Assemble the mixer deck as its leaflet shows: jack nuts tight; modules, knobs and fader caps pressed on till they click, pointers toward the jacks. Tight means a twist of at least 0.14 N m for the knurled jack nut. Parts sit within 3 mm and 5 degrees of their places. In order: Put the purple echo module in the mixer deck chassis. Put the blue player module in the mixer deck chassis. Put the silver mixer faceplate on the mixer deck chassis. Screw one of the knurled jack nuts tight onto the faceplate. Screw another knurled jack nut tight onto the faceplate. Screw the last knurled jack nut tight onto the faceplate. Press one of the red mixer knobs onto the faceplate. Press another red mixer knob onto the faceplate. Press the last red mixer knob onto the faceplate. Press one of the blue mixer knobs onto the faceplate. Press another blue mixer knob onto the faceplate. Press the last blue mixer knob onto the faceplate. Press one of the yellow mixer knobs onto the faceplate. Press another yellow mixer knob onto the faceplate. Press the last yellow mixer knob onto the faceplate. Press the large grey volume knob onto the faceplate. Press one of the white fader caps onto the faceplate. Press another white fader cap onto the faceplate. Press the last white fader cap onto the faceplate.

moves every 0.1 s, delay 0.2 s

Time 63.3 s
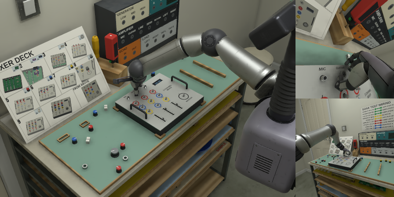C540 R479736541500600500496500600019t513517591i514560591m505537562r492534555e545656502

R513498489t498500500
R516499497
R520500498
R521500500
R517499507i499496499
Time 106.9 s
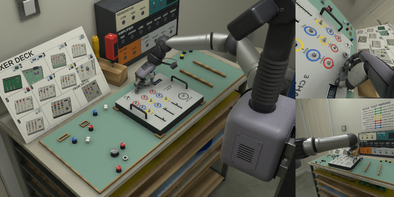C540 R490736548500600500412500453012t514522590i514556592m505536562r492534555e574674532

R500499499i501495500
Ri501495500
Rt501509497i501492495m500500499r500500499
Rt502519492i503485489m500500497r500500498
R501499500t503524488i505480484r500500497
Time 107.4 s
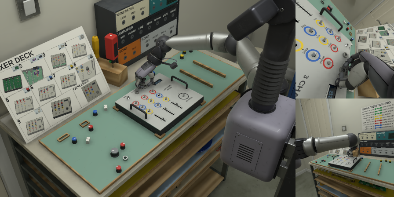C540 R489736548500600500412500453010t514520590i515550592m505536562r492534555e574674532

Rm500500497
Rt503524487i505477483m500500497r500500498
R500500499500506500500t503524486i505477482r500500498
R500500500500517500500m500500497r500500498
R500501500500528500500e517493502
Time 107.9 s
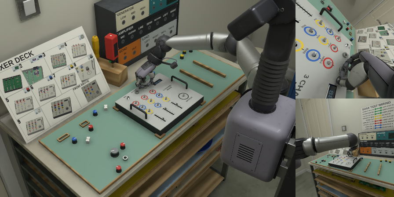C540 R490736548500600500412500453006t514525591i515550592m506537558r492534552e574674532

R501501500500534500500i505477481m500500498r500501498
R501501500500536500500
R501501501500536500500m500501498r500501498
R500501501500530501500
R500501501500519501500
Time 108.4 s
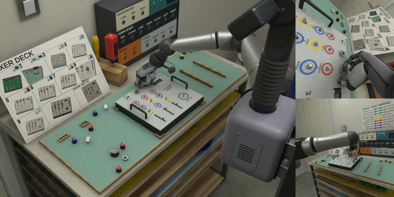C540 R490736547501600500401501486005t510526591i516550593m506537555r492535549e580671532

Rt511523484r500501499
hold
hold
hold
R500492499t510518489i502482487e504500500
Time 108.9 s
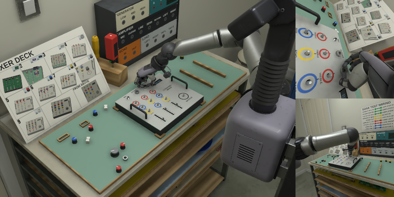C540 R490736547500600500401500511005t507526591i516550593m506538553r492536547e581666532

R499483493500500500500t504507497i501493496e505497500
R495472473500494500500t500499500i500501500e505491499
R490464450500487501500t499497500i499502500e501486498
R487470429500481500500t500492500i499510501m500499502r500499502e494488498
R485481419500477500500t503491501i498511500m500500505r500499504e487491498
R484490414500475500500t505494500i498508499m500499506r500499504
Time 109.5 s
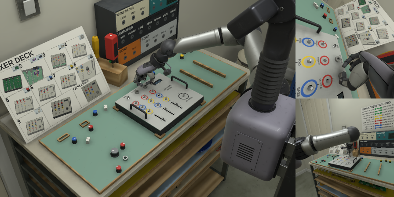C540 R489729541500600500400500506005t507526591i517550592m506538553r492536547e582664532

R484495412500474500500t504498500i498503499m500500505r500499505
R484497410500474499500t503500499m500500504r500499504
R483499410500474499500m500500503r500499503e458495491
R483501410499474500500r500500502e452497487
R484506411499473500500t501500500e449501484
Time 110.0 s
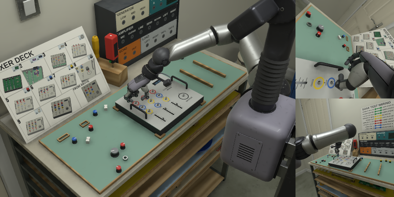C540 R482724507500600501404500472017t512518591i514560592m506537560r492534553e573660530

R484512412499474500500e445503479
R485520415500474500500e444510476
R487530429500478500500
R491537445499482501500
R495536467499488501500
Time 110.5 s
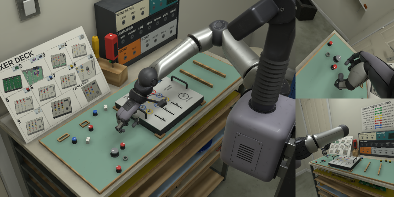C540 R475728472501600501420501439017t514519590i514560592m506536562r492534555e552660523

R498528482
R499516493
hold
hold
hold
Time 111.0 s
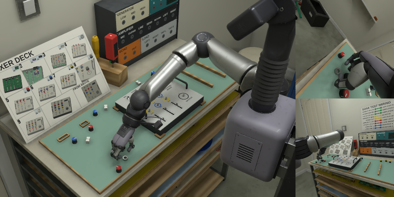C540 R472740457500600500432500427017t514519590i514560592m506536562r492534555e541667517

hold
hold
hold
R500500500
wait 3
R500505499
R500511500
R500513500
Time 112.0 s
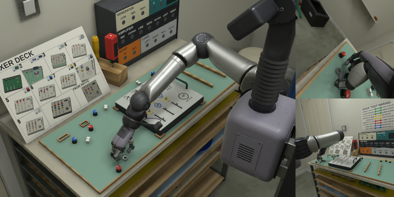C540 R472741457500600500432500427017t514519590i514560592m506536562r492534555e540667517

R500512500
hold
hold
hold
hold
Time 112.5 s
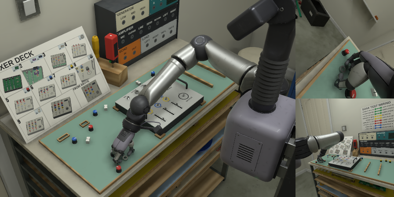C540 R472745458500600500432500427017t514519590i514560592m506536562r492534555e540669517

Rt501504500i501496500
Rt501505500i501495500
Ri501495500
Ri500495500
Ri500495500
Rt500502500i501495500
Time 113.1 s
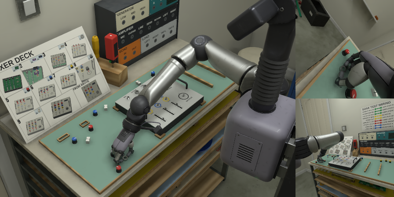C540 R472745458500600500432500427010t515523590i515555592m506536562r492534555e540669517

Rt500503500i500499500
Rt500500499i500498499
Rt500503498i501495497m500500498r500500498
Rt500506497i501492496m500500497
Ri501493496r500500498
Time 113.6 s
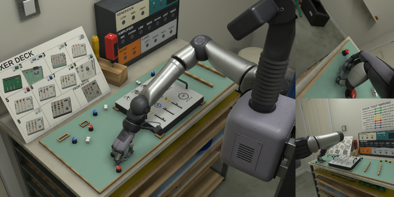C540 R472745458500600500432500427007t515524590i515552592m506536562r492534555e540669517

Rt501508497i502492496m500500497r500500498
Rr500500498
Rm500500497r500500498
Rr500500498
hold
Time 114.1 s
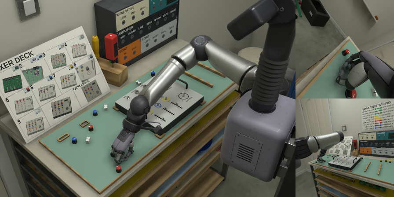C540 R472745458500600500432500427006t515525590i516551592m506537557r492534552e540669517

Rm500500498r500500498
R501495499
R501486500m500500498r500501498e503497502
R500471508e509492506
R500456520501498499500e518489512
R500449538501496499500m500501499r500501499e528490518
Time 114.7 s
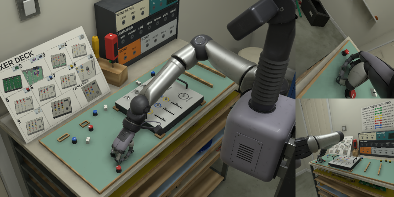C540 R472744458500600500432500427006t515525590i516551592m506537554r492534549e540669517

R500452555500494499500e532497520
R500463570500492500500e533506520
R500476579499491500500e530512517
R501487584500491500500e521514512
R501494585500491500500e512514507
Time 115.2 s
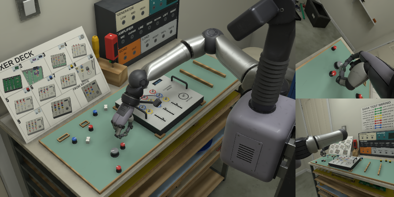C540 R472727474500600501436501423006t515525590i516551592m506538553r492536547e550666523

R500500585500491500500e505515503
R500505585500491500500
R500511579500491500500
R501519569501492500500
R501522551501494500500
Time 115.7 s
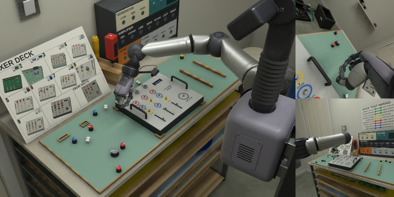C540 R472724509500600500446500416006t515525590i516551592m506538553r492536547e555672526

R501521531501496500500
R500516514
hold
hold
hold
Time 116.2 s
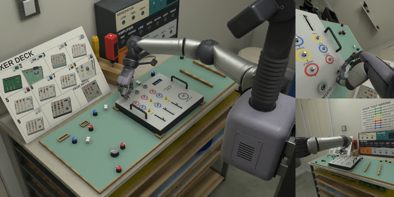C540 R472732529500600499453500412006t515525590i516551592m506538553r492536547e548678522

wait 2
R500499499
hold
R500501499
R500503499
R500504499
R500504499t502507497
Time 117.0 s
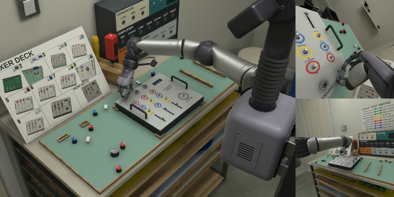C540 R472733529500600500453500412006t515525590i516551592m506538553r492536547e547678522

R500504499
R500503499
R500502499
hold
hold
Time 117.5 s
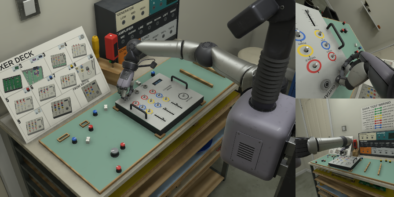C540 R472735530500600500453500412006t516525590i516551592m506538553r492536547e546679521

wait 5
R500498498
hold
hold
hold
R501501499500520500500
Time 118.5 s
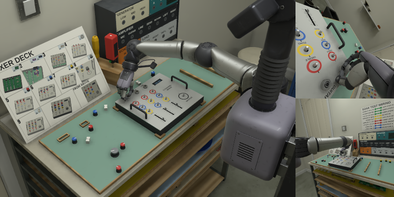C540 R472735529500600500453500412006t516525590i516551592m506538553r492536547e546679521

R501502500501539500500
R502502501501555500500
R502501500501559501500e547481520
R502501500500558501500
R501501499499554502500e519464505
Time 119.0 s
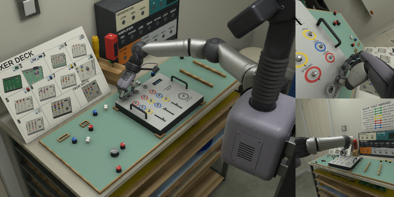C540 R472736530501600501427502431007t517525590i516551591m506538553r492536547e556677526

R501500498499543502500
R501500498499527501500e500470497
hold
hold
hold
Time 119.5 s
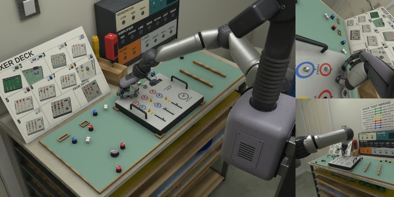C540 R473736530500600500400500493007t516525590i516551591m506538553r492536547e564664529

hold
R509500492t501506498i500494498
R517500486t500502499i500498499
R515500491t500499500i500500499
R509501501t500495501i501499499
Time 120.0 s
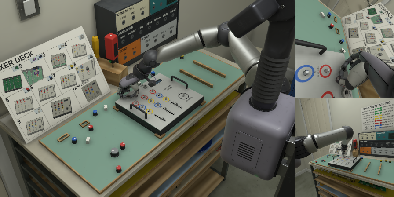C540 R473736530500600500400500497007t516525590i516551591m506538553r492536547e564662529

R504499513t500494501i501500499
R502499519t500494500i500503499
R495500519t499496500i499507499m500499504r500499504
R488501517i498504498m500498506
R481500507m500499506r500499505
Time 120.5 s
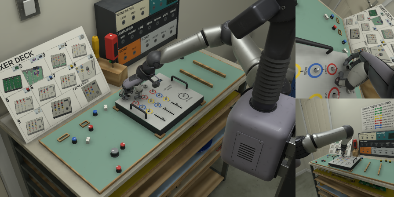C540 R476736529500600500400500496014t516521590i517558593m506538553r492536547e567662529

R477499496t499499500i498500499m500500505r500499504
R484498489i499499500m500501504r500499504
R495500485
R499499481i500499501
R498499478t503502500
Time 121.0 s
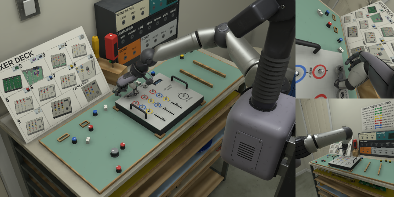C540 R470736532501600500400501497019t513517591i514562591m506536561r492534554e561664528

R503499479
R511498485t505503499
R520500495t502503499
R524499503t500501500
R516499510t499500500
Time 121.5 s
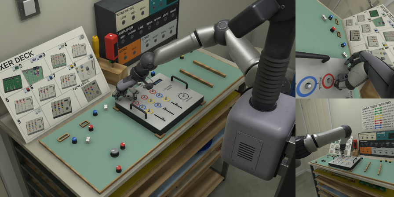C540 R471736525500600500400500497018t514518591i514561592m506537562r492534555e561660527

R505499513500500500500
R500499516
R501499518
R496500517
R488500512i500497499
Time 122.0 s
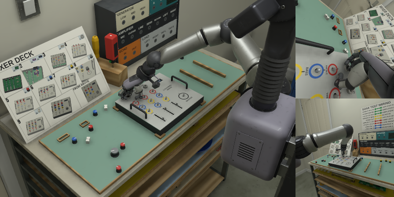C540 R476736528500600500400500496018t514519590i514562592m506537562r492534555e566660529

R480500503i500496499
R476499496i500499500
R485499489e487502496
R495499485
R499499481
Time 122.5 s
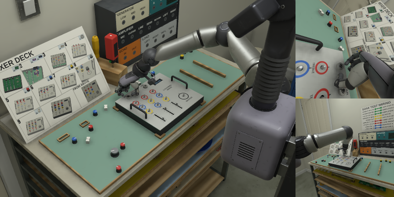C540 R471736533500600500400500497017t514519590i514560591m506537562r492534555e562663528

R498499478
R503499479t505501500
R510498484t505503499
R520499494
R524499503t500501500
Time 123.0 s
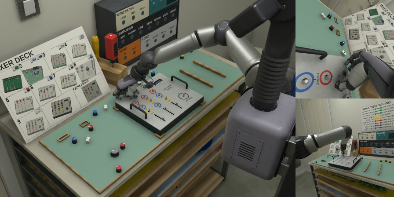C540 R470736527500600500400500497019t513517591i514560592m506537562r492534555e560660527

R517499509t499500500
R505499513
R501500515
R501500519
R496500518
